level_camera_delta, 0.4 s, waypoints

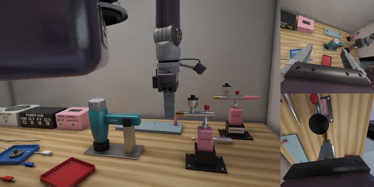R 80 163 506, 0 100 -1, -28 -1 -96, 0. L -398 -35 504, 57 58 58, 82 -36 -45, 94. Base. Camera 1177, -1 19 98, 100 6 0

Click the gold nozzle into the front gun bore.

R516498496500500500500 L497500500500500500500 B500500501
